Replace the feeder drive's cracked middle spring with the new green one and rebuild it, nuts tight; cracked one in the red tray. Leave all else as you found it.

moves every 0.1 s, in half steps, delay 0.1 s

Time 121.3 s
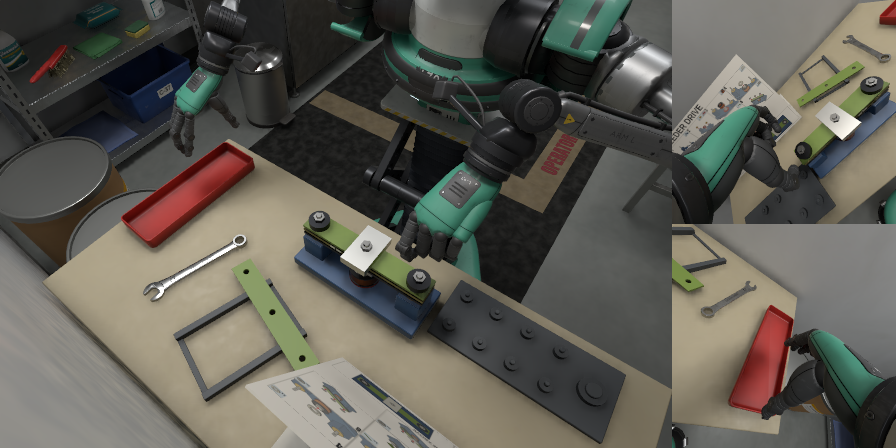C553 R430646419500600500426500433096t515488623i521606624m504606625r487607622l472604602e454595521 L530626336500600500580500560031t516487612i516423608m506457574r490460566l478461559e633598342

L497514495500528500500t501489495i501505500
L496514495501526502500t500490498i500505500
L496516495501526502500t500498499i500504499
L497516495498526501500t500491497i502513495m500500497r500500498l501499498
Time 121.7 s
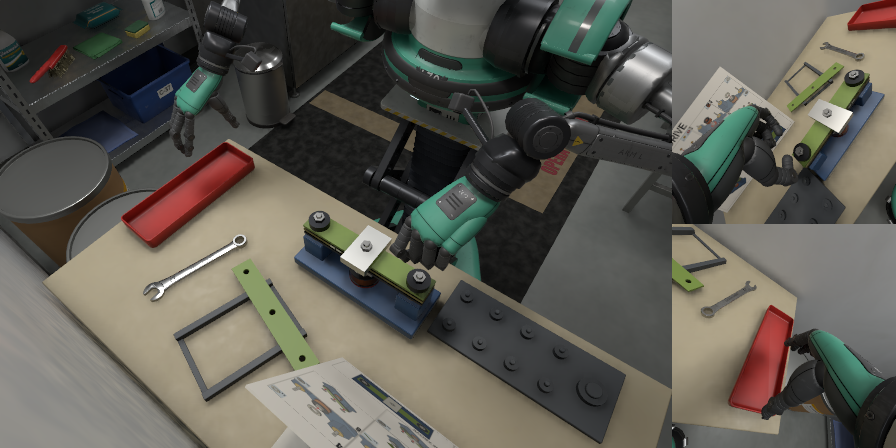C553 R430646419500600500426500433096t515488623i521606624m504606625r487607622l472604602e454595521 L530629335500600500590500543017t517476606i517431607m506457574r490460566l478461559e635599343

L497514495500526500500t500501500i500501500m500500501r500501500l501500500
L497514495500526500500t500499501m500500501r500500501
L496514495500526500500r500500501
L497516495500526500500
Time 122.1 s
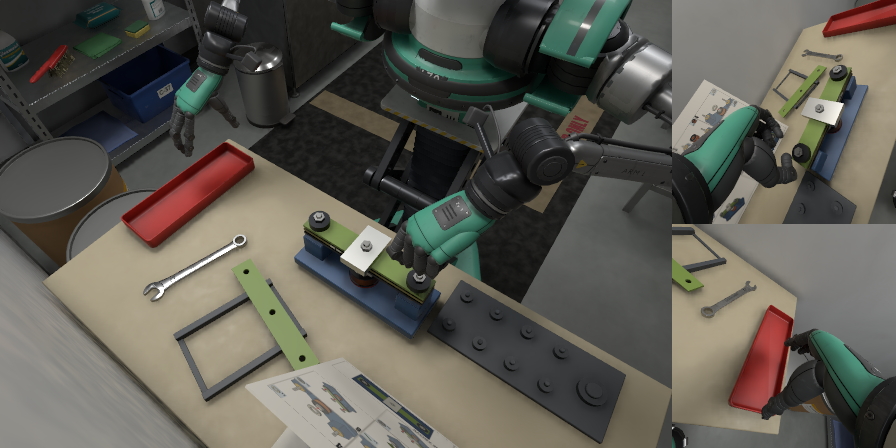C553 R430646419500600500426500433096t515488623i521606624m504606625r487607622l472604602e454595521 L529632333500600500597500525015t517475607i517432607m506457574r490460566l479461559e635600343

L498524496500522500500
L499536498501514502500
L500534500500506500500
L500516500500502500500
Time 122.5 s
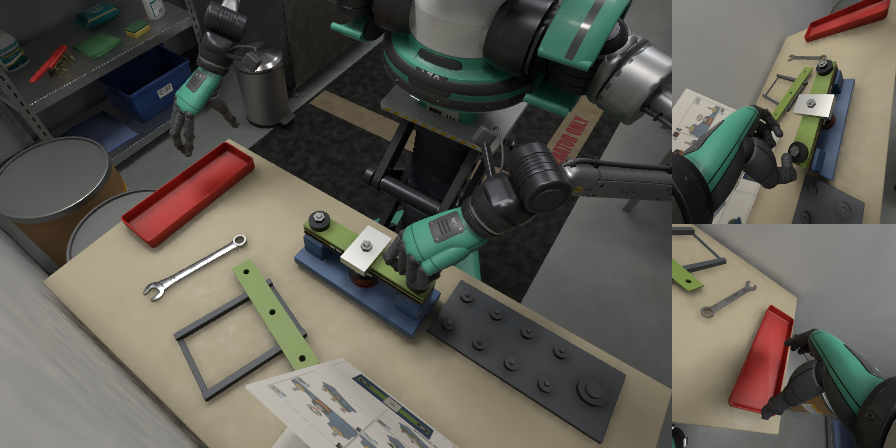C553 R430646419500600500426500433096t515488623i521606624m504606625r487607622l472604602e454595521 L529638333500600500599500514016t517475607i517432607m506457574r490460566l479461559e636602343

hold
hold
hold
L500500500500498500500
L502504499500490500500
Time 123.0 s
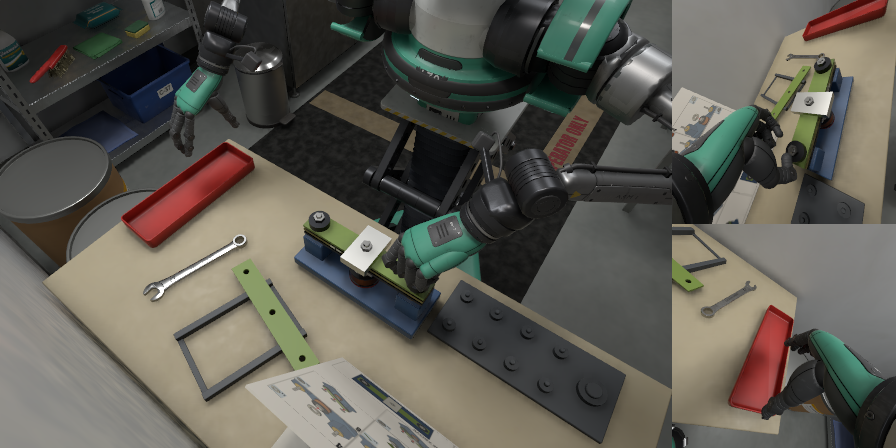C553 R430646419500600500426500433096t515488623i521606624m504606625r487607622l472604602e454595521 L528639333500600500599500514016t517475607i517432607m506457574r490460566l479461559e636602343

L503510496500480500500
L503514496500472500500
L502516499500470500500
L502522499498474501500
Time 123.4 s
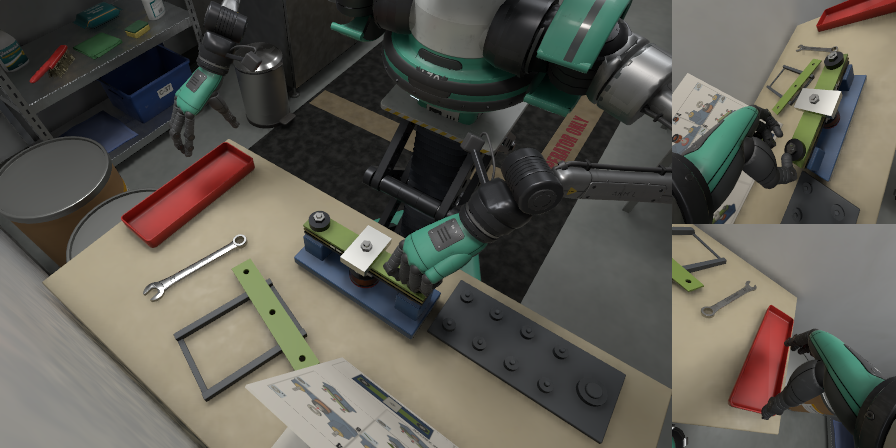C553 R430646419500600500426500433096t515488623i521606624m504606625r487607622l472604602e454595521 L529641332500600500595500532016t517475607i517432607m506457574r490460566l479461559e636602344

L503524501500484500500
L503516501500492500500
hold
L500500500
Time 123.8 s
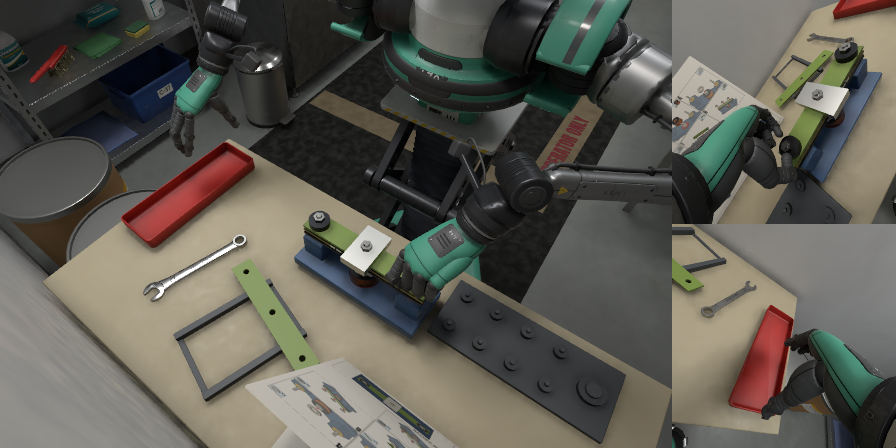C553 R430646419500600500426500433096t515488623i521606624m504606625r487607622l472604602e454595521 L529645332500600500592500539016t517475607i517432607m506457574r490460566l479461559e637603344

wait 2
L500502500
Le497494499
L500504500
hold
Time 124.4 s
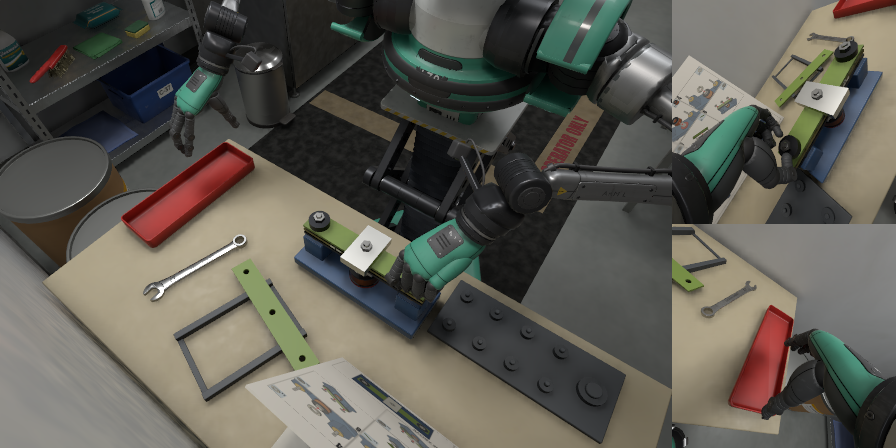C553 R430646419500600500426500433096t515488623i521606624m504606625r487607622l472604602e454595521 L529645332500600500592500539016t517475607i517432607m506457574r490460566l479461559e637602344

L500504500
hold
L500502500
L500502500
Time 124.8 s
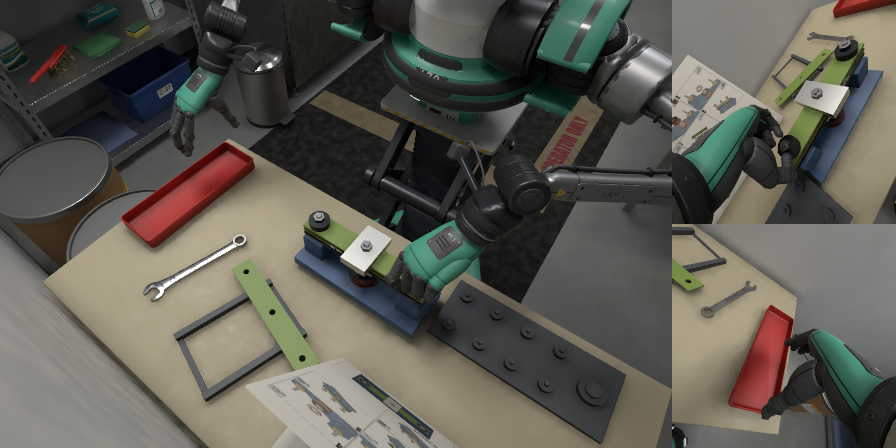C553 R430646419500600500426500433096t515488623i521606624m504606625r487607622l472604602e454595521 L529646332500600500592500539016t517475607i517432607m506457574r490460566l479461559e637602344

L500504500
hold
L500502500
L500502500
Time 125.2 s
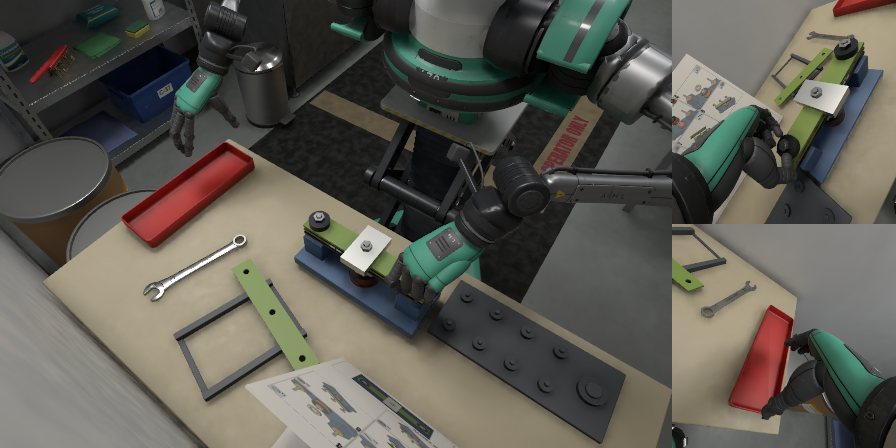C553 R430646419500600500426500433096t515488623i521606624m504606625r487607622l472604602e454595521 L529647332500600500592500539016t516475606i517432607m506457574r490460566l479461559e637603344

L500504500t501500500
L500500500
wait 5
L501498502t500495500i500504500
L501496502
L500496500500498500500i500500501
Lt500498500i500500499
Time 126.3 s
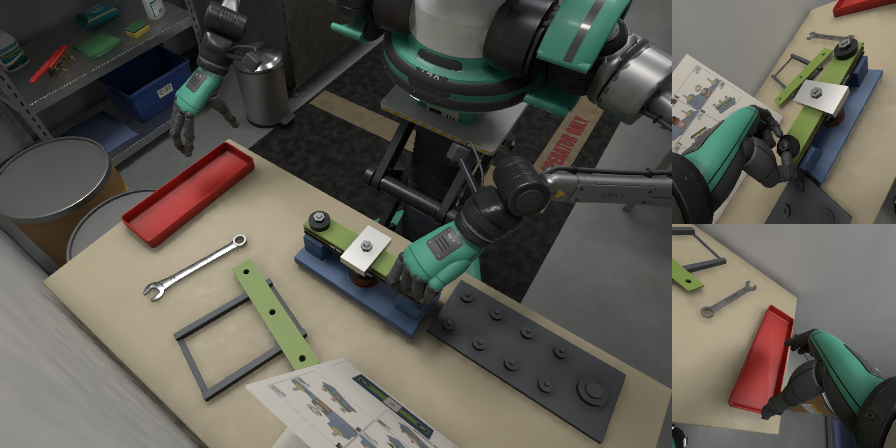C553 R430646419500600500426500433096t515488623i521606624m504606625r487607622l472604602e454595521 L529646332500600500592500539011t517471606i517433608m506457574r490460566l479461559e637603344

Lt500498500i500499499
Lt500501499i501504498
L500500500t501494496i502511496m500500497r500500498l500499498
L500500500500498500500t501486492i503518492r500500497l500500497
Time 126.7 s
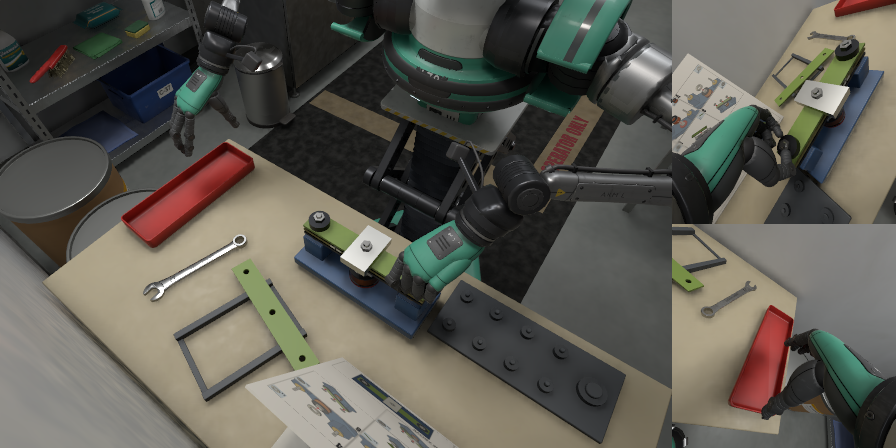C553 R430646419500600500426500433096t515488623i521606624m504606625r487607622l472604602e454595521 L529646332500600500592500540009t517470606i518434607m506457574r490460566l479461559e637603344

Lt503480490i504519490m500500497r500500497
L500500500500492500500m500500497r500500497l501500498
L501500502499460498500t503479489i504518490m500500497r500500497l501499498
L501502502501424497500m500500497r500500497l501499498
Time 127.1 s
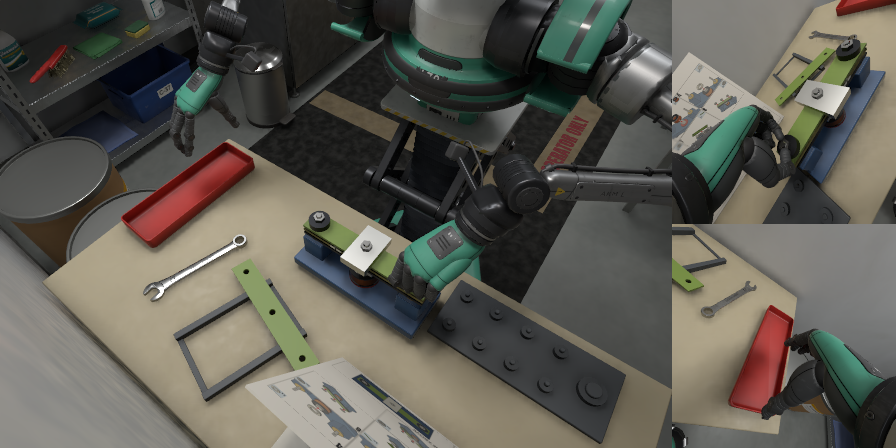C553 R430646419500600500426500433096t515488623i521606624m504606625r487607622l472604602e454595521 L529646332500600500589500545005t517467606i518439606m506457570r490460562l479461556e636603344

L500502500500402500500m500500497r500500497l500500498
L500502500500398500500i504519488m500500497r500500497l500500498
L500504500500398500500e406520465
L500504500499398498500t503480487m500500497r500499498l500499498
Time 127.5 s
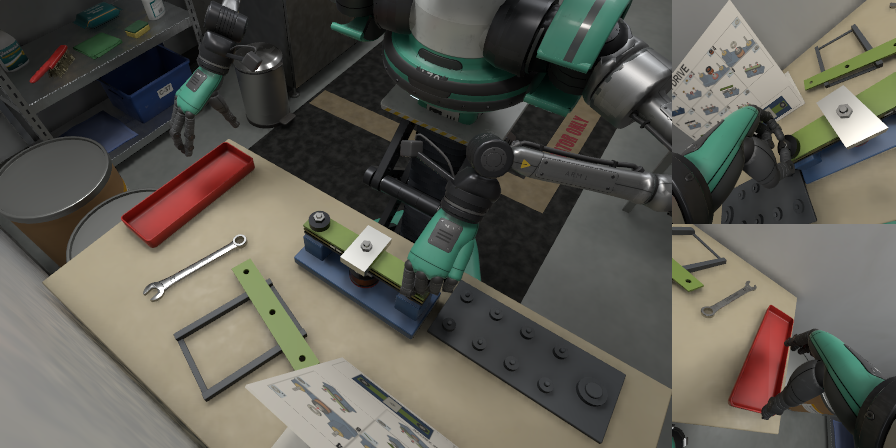C553 R430646419500600500426500433096t515488623i521606624m504606625r487607622l472604602e454595521 L530646333500600500542500591004t517467606i518439607m506457566r490460559l479460553e622607337

L499504503499404498500e399502475
L497504504499408498500e406460478
L497504504499408498500m500499499r499499499l500499499e410408483
L498504501499404498500e417390493
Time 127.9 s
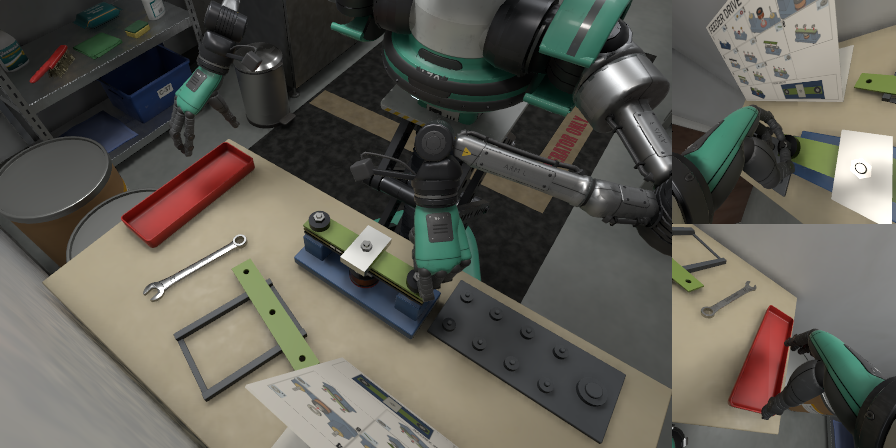C553 R430646419500600500426500433096t515488623i521606624m504606625r487607622l472604602e454595521 L530646333499600500475500597004t517467606i519439607m506457564r490459557l479459552e603599333

L500502500499428498500e441422501
L501502497499464498500m500499499r500499499
hold
hold
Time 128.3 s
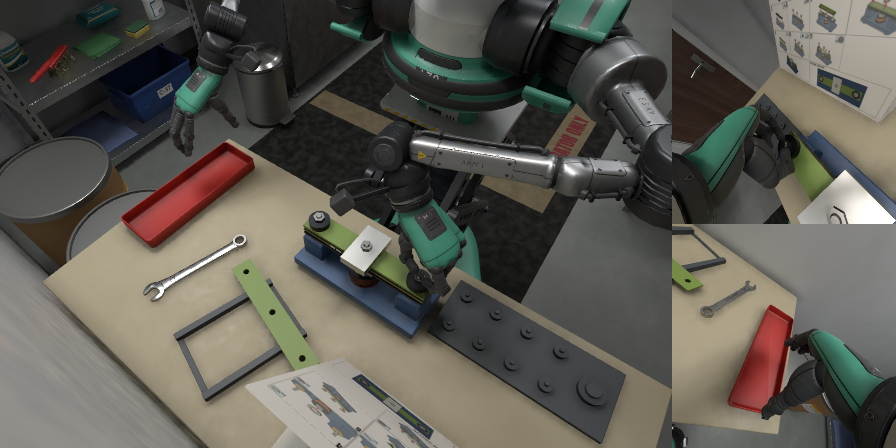C553 R430646419500600500426500433096t515488623i521606624m504606625r487607622l472604602e454595521 L530646334500600499439501579005t517467606i519439607m506455563r490458556l478458551e595589333

L502500499
hold
hold
hold
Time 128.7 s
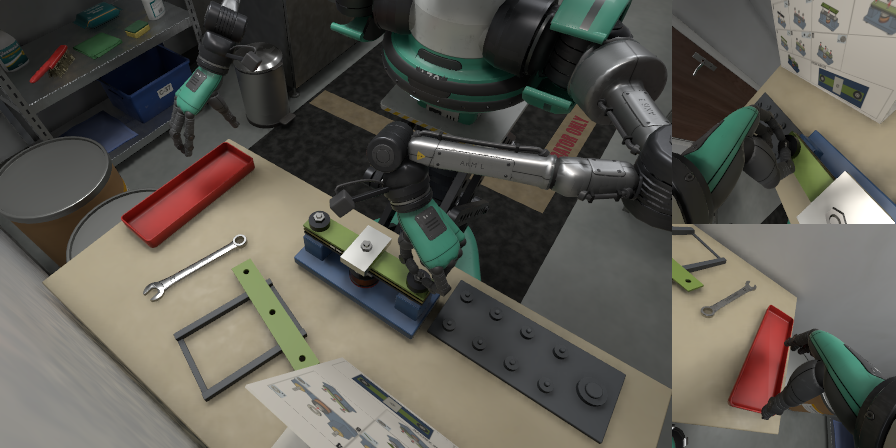C553 R430646419500600500426500433096t515488623i521606624m504606625r487607622l472604602e454595521 L530646334500600499438501579005t518467606i519439607m506455562r490458556l478458551e595589333

hold
L500500500
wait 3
L502502499500502500500t501487493i502512493
L501504497500506500500t500498499i500502499e503490501
L501504497502506499500t500501500i500499500e505480502
L499504498502512499500t500502500i500498500e510476502
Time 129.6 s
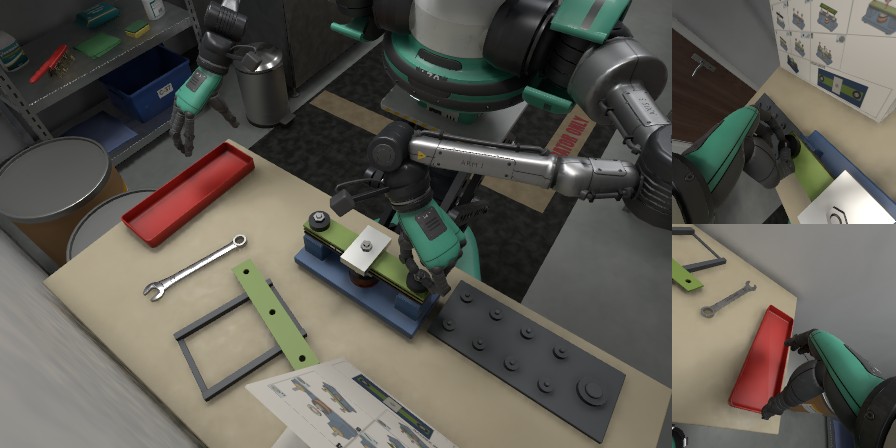C553 R430646419500600500426500433096t515488623i521606624m504606625r487607622l472604602e454595521 L530646334500600499440501580005t518467606i519439607m506455562r490458556l478458551e595587333

L501504497501550502500t500503500i500497500e537474504
L503502496501590502500t500503500i500497500
L503498496500612500500t500508501i499493500m500501503r500501502l500501502
L501498497500616500500t499510500i499493501m500502507r500501504l500501503e617510518
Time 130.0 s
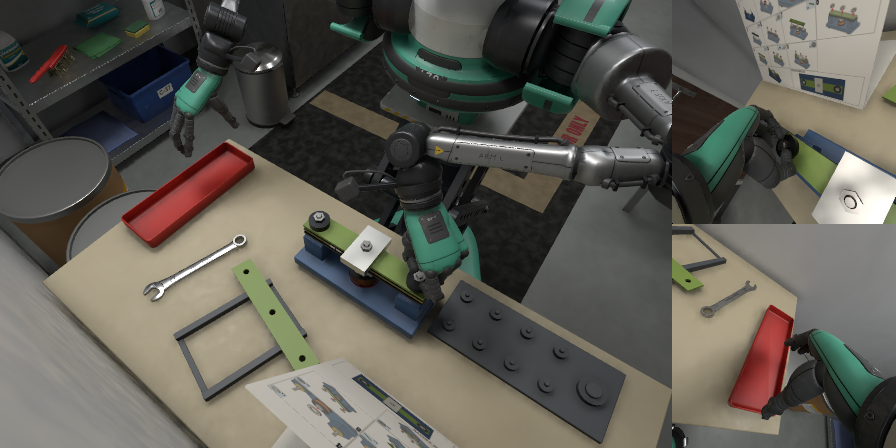C553 R430646419500600500426500433096t515488623i521606624m504606625r487607622l472604602e454595521 L530647333500600500470500595009t518470606i519437607m506455562r490458556l478458551e603584334

L499498498501618502500i498494501m500501508l501503504
L497498499501616502500t499502500m500501507r500501506l501501505e615522537
L497498499501612502500m500500505
L497498499501610502500t500498500r500500504l500500503
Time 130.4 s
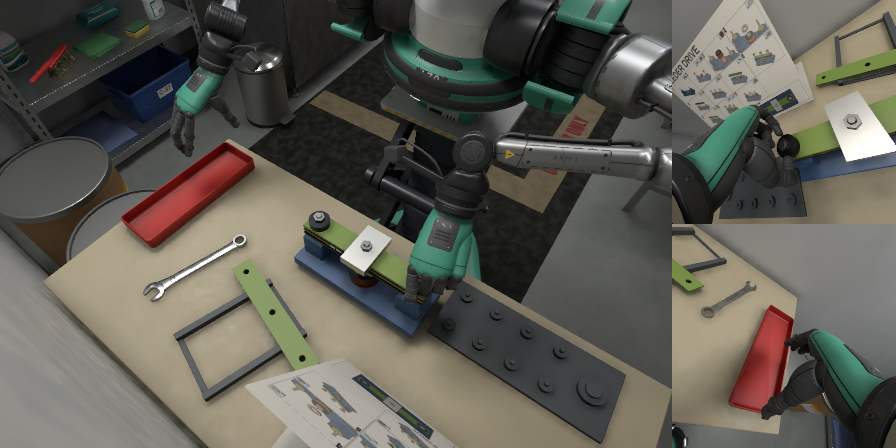C553 R430646419500600500426500433096t515488623i521606624m504606625r487607622l472604602e455595521 L530647333501600501550499586021t517480606i517429608m506457570r490459561l479461555e626587339

L499498498501602502500m500499502r500500502
L499498498502594504500r500500502l500500502
L496498497502590504500m500500501
L496498497500590504500e488498493
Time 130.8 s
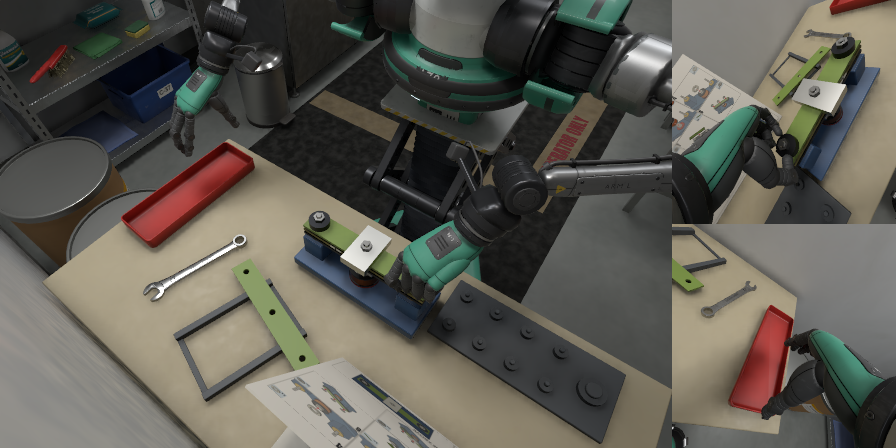C553 R430646419500600500426500433096t515488623i521606624m504606625r487607622l472604602e454595521 L529647333502600500597498523020t517478606i517429608m506456574r490460565l478461559e636591344

L497498499501590502500
L497498499501596502500e450492475
L496500502503606501500
L497498504501614502500
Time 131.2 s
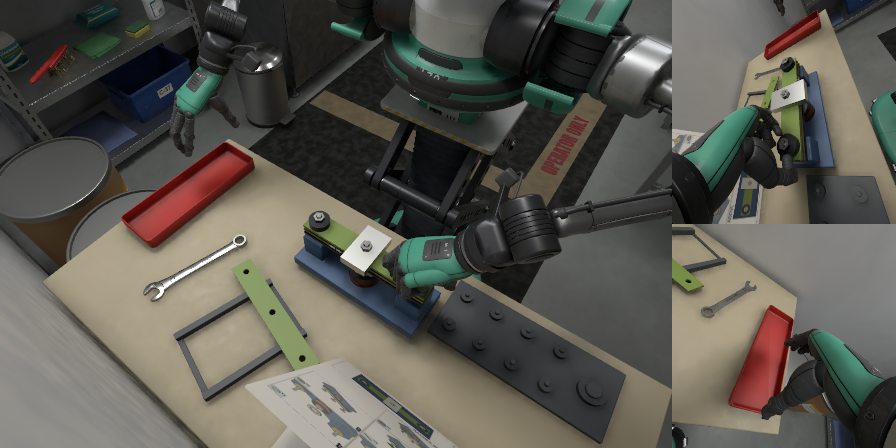C553 R430646419500600500426500433096t515488623i521606624m504606625r487607622l472604602e454594521 L529647332501600500594499465020t517477606i517429608m506457574r490460566l478461559e631590341

L498500505501618502500e407502467
L497498504500618500500
L499498503500616500500e395498479
L500496504500616500500
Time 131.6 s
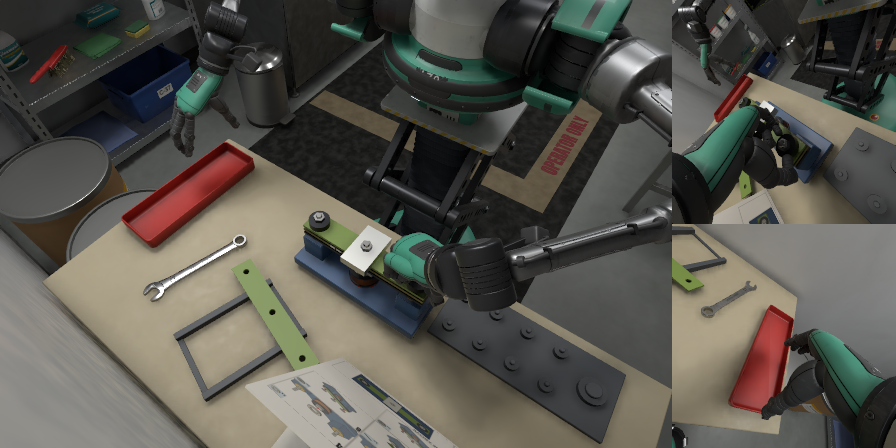C553 R430646419500600500426500433096t515488623i521606624m504606625r487607622l472604602e454595521 L528647333500600500538500407020t517477606i517429608m506457574r490460566l478461559e612591334

L502500504499616498500e405492496
L501500502499588498500
L502500499499542498500
hold
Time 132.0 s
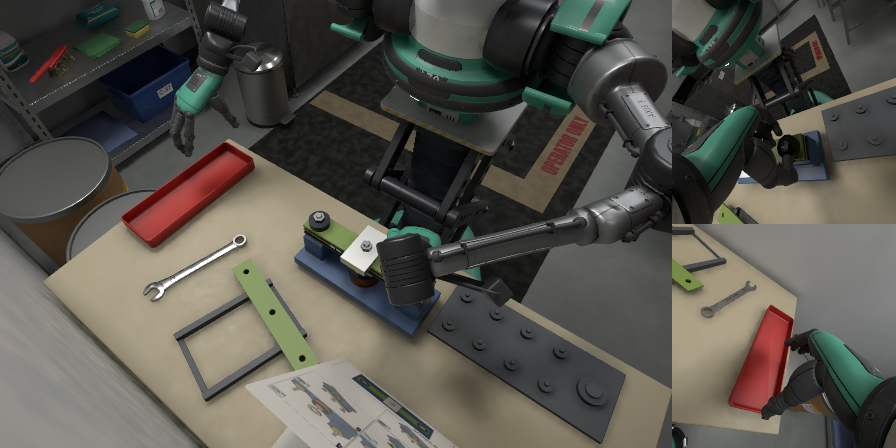C553 R430646419500600500426500433096t515488623i521606624m504606625r487607622l472604602e454595521 L528646334499600501463501407020t517477606i517429608m506457574r490460566l478461559e594590333

L502500499
Li500501500
Lt500495500i500505500
L498500501
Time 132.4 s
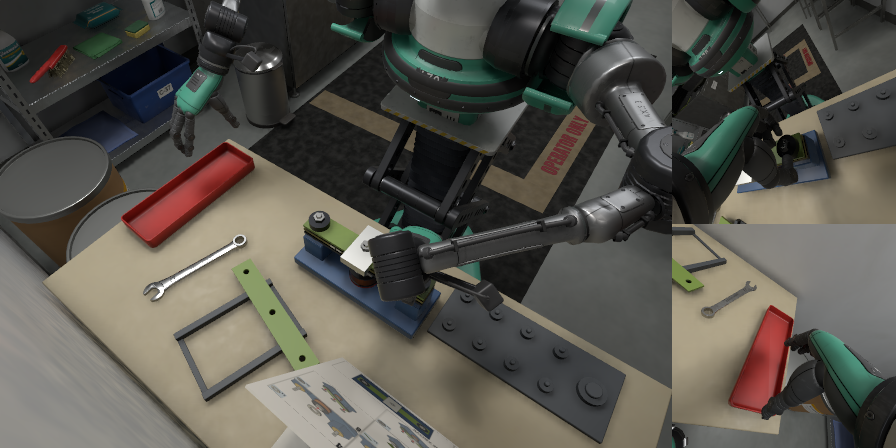C553 R430646419500600500426500433096t515488623i521606624m504606625r487607622l472604602e455595521 L529646334500600501459501409019t517477606i517429608m506457574r490460566l478461559e593590333

L498500501497498499500i500505500
Li501505500
L501498502500496500500t501499500i501505500
Lt501498500i501505500
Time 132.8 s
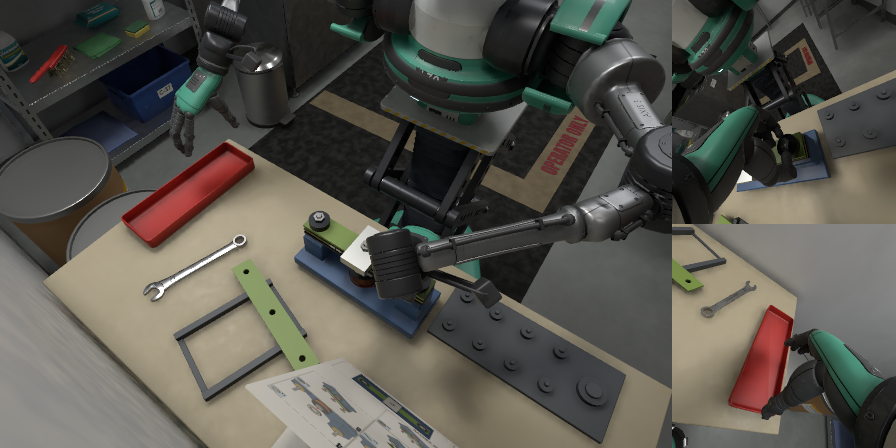C553 R430646419500600500426500433096t515488623i521606624m504606625r487607622l472604602e454595521 L528646334500600499460500408011t517472606i518436608m506457574r490460566l478461559e593590333

L502500499500496500500t500497500i500505500
Lt500496500i501505500
L502500499500470500500t500496500i500501500
L499500498500426500500t500496500i500500499e555500500
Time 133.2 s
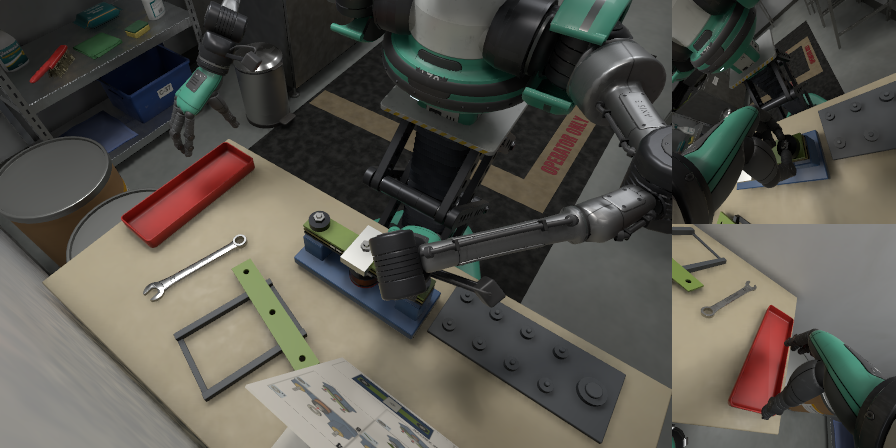C553 R430646419500600500426500433096t515488623i521606624m504606625r487607622l472604602e455595521 L528646334500600500464500407006t518469607i518440609m506457574r490460566l478461559e595590333

L500500496498394501500t500498498i500504497
L503500496498384501500t501493496i501510495m500500497r500500497l501500498e600502510
L503500496501382502500t502489493i503515492
L503500496501382502500t502488494i503515492m500500497r500500497l501500497e603498526
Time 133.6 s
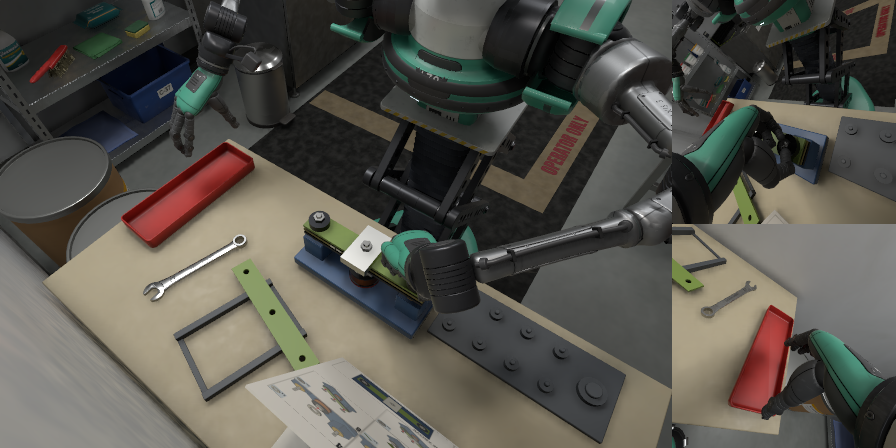C553 R430646419500600500426500433096t515488623i521606624m504606625r487607622l472604602e454595521 L528646333501600499526499403005t517468606i518439608m506457574r490460565l479461559e609590334

L503500496500384500500t501487494i503516492m500500497r500500497
L506500499500388500500m500500497r500500497l500500498
L506500499499394503500m500500497r500500497l500500498
L504500500499402503500i502515491m500500497r500500497l500500498e556496529
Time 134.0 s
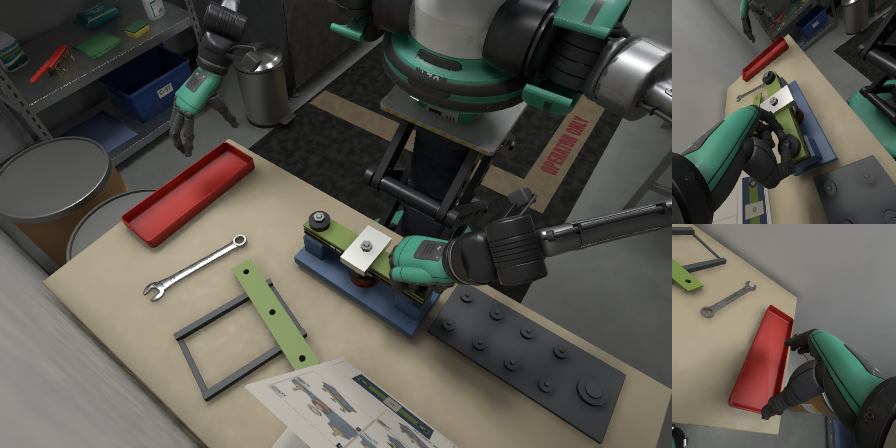C553 R430646419500600500426500433096t515488623i521606624m504606625r487607622l472604602e454595521 L528646332501600500589499454004t518468606i519440609m506457569r490460561l479460556e628590339

L504502500500408500500
L505502502499410498500m500500497r500499497l500499498
L504502505499410498500
L502502504500408500500t502488493m500500497l500499498
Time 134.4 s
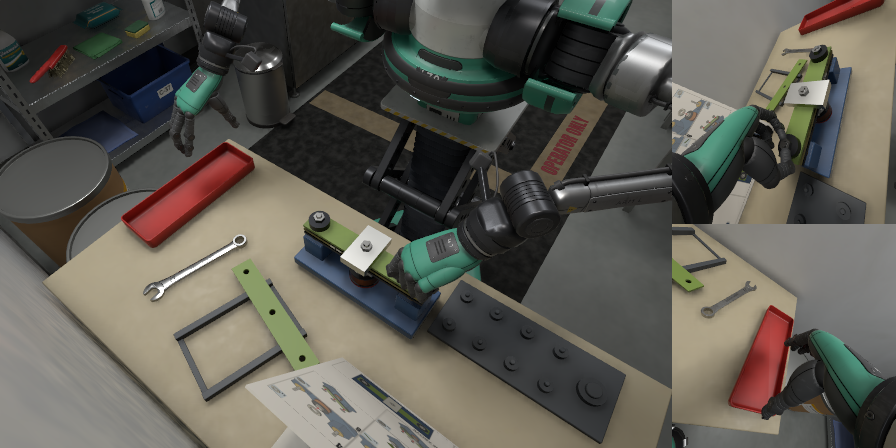C553 R430646419500600500426500433096t515488623i521606624m504606625r487607622l472604602e454595521 L529646332501600501596499528004t518468606i521440609m506457566r490460558l479460553e636589344

L502502504498402501500
L502502504497396499500m500499498r499499499l500499499
L500502504499390498500e409470461
L499502503499386498500
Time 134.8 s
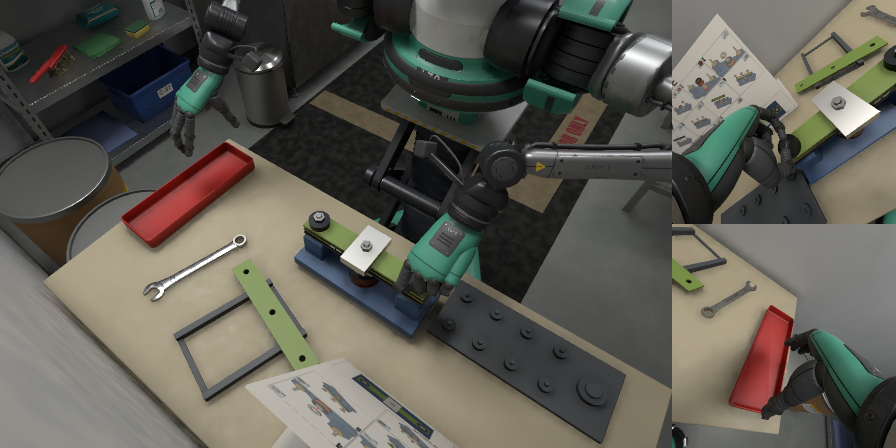C553 R430646419500600500426500433096t515488623i521606624m504606625r487607622l472604602e454595521 L530646332500600501562500579004t518467606i521440609m506456563r490459557l478459552e630588341

L499500503499384498500m500499500r500498499e373470469
L497500504498382496500
L497502504498382496500e378478489
Re501500502 L496500502499394498500e398460504
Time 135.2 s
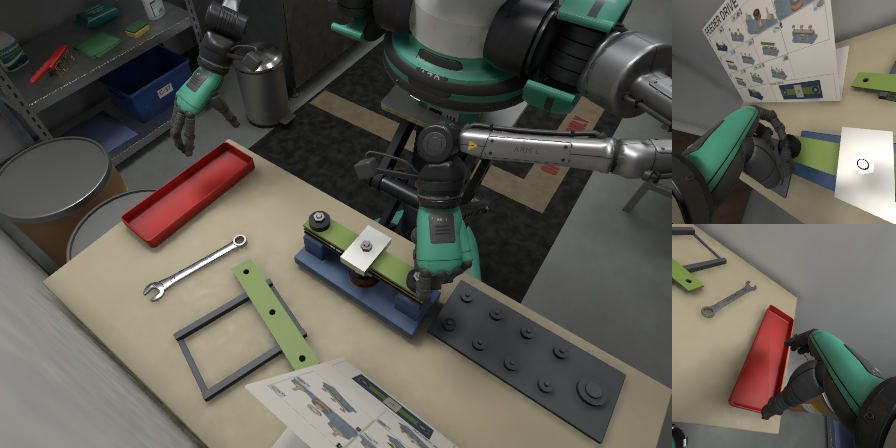C553 R430646419500600500426500433096t515488623i521606624m504606625r487607622l472604602e454595521 L530646333499600501484499599005t518467606i521441609m506455563r490457556l478458551e607582335

L498500501499434498500
hold
hold
hold
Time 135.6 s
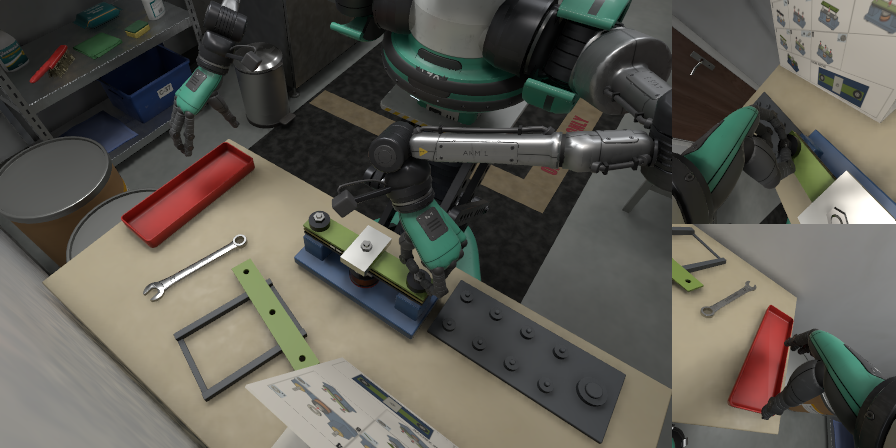C553 R430646419500600500426500433096t515488623i521606624m504606625r487607622l472604602e454595521 L530646334499600500439500579005t518467606i521440609m506455563r490457556l478458551e594577335

L498500496499502498500t501491496i499512493
L498500496499504498500t500497499i499504498
L499500498500506500500t500501500i501500500
L499502498502514499500i502499500
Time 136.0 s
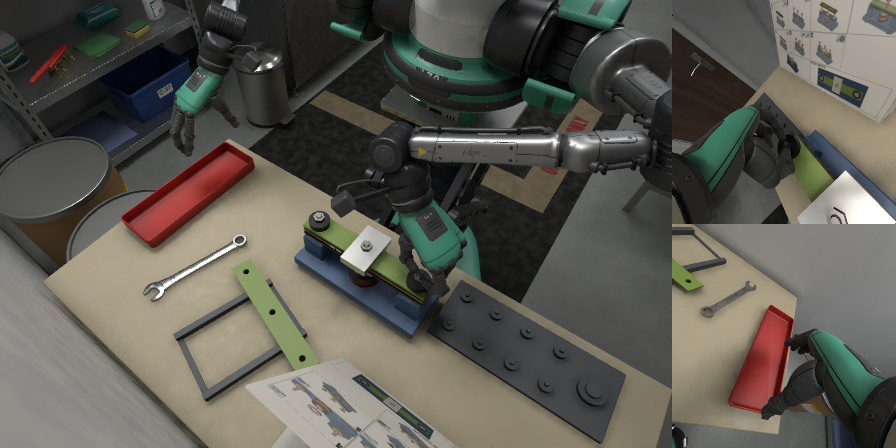C553 R430646419500600500426500433096t515488623i521606624m504606625r487607622l472604602e454595521 L530646334500600500440500580005t518468607i519440609m506455563r490457556l478458551e594577335

L500502496502550499500t500503500i501498500e538488502
L500500496500590500500t500503500i500497500
L501500497500612500500t500507500i500492500m500501502r500501502l500501501
L504500498500616500500t499508501i498492499m500501506r500502504e620518514
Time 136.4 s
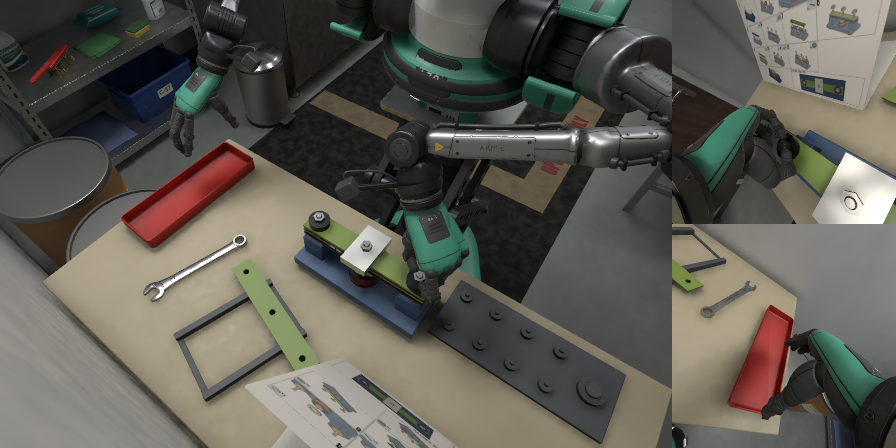C553 R430646419500600500426500433096t515488623i521606624m504606625r487607622l472604602e454595521 L529646333500600500480500598010t518471607i521437609m506455563r490457556l478458551e607577336

L501500497501618502500t499505500m500502507r500503505l501502505
L499500498501616502500t499500500i496498499m500501507r500501506l501501505
L499498498501612502500i498500499m500500506l501501503e599538535
L499498498501606502500r500499503l500500502
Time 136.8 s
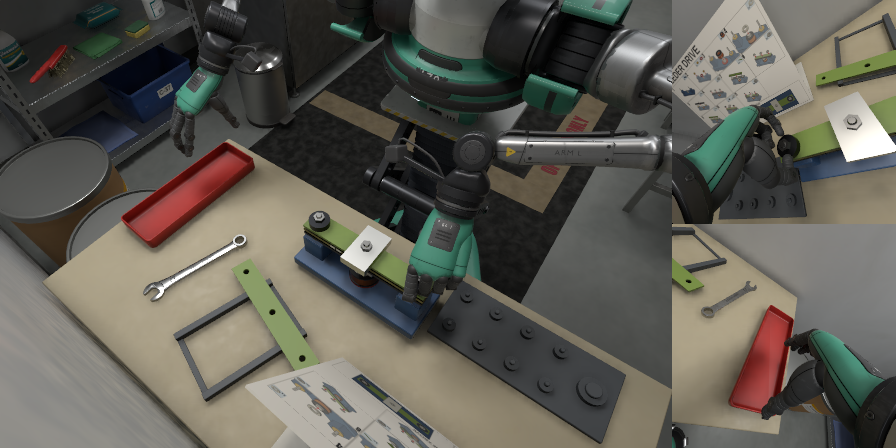C553 R430646419500600500426500433096t515488623i521606624m504606625r487607622l472604602e455595521 L530646333501600501559499581018t517476607i518430608m506457571r490459562l479460556e630584341

L497498499501598502500i500501500r500500502l500500502
L497502499501590502500m500500501r500500502
L496500497501588502500l500500502
L496500497501588502500r500501501
